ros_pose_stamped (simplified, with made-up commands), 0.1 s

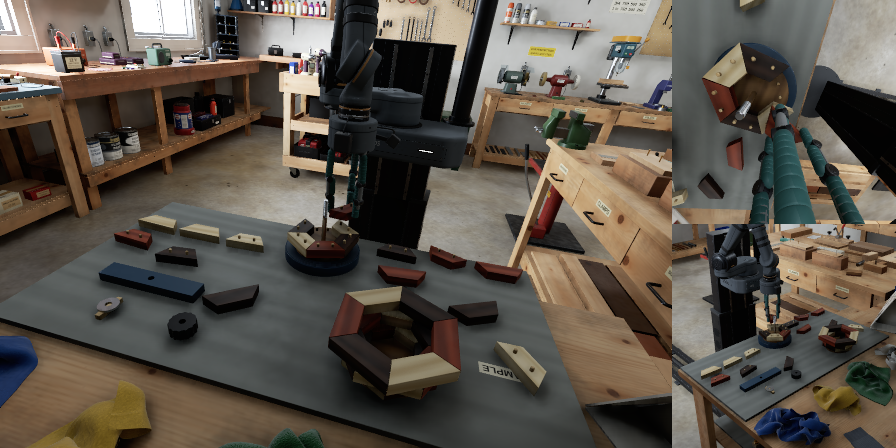R 344 -36 117, 0 1 -100, -50 -86 -1, 52. Base. Camera 1058 161 459, -85 -26 -47, -33 94 8
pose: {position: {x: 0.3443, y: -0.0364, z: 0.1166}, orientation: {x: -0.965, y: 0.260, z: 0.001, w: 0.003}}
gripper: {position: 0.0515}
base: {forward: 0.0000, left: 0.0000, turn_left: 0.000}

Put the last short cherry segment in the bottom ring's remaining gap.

pose: {position: {x: 0.3363, y: -0.0672, z: 0.1156}, orientation: {x: -0.904, y: 0.428, z: 0.000, w: 0.004}}
gripper: {position: 0.0428}
